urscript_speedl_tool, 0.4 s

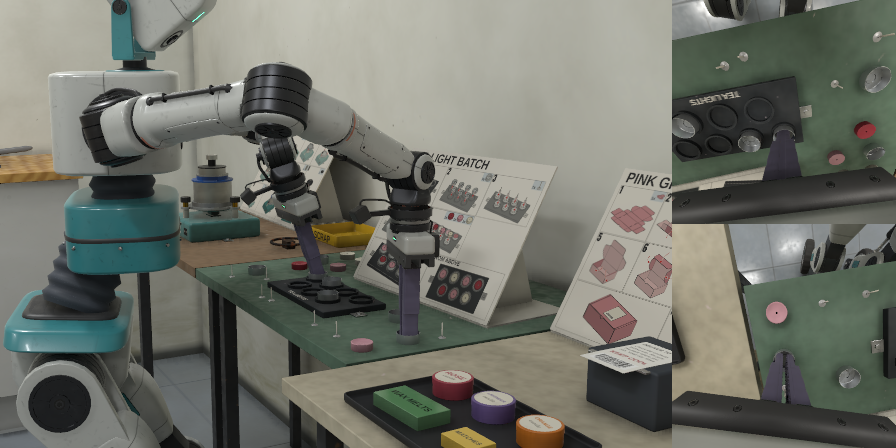R 114 424 1394, 0 100 0, -17 0 99, 6. L -40 412 1769, 28 95 13, -42 0 91, 0. Base. Camera 1242, 0 18 98, 100 1 0

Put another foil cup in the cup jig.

speedl(in_tool([0.016, 0.109, -0.071, 0.00, 0.00, 0.00]), a=5) # right
rq_move(237) # right
speedl(in_tool([-0.054, 0.046, -0.089, 0.00, 0.07, 0.00]), a=5) # left
rq_move(254) # left
set_base([0.000, 0.000, 0.000])
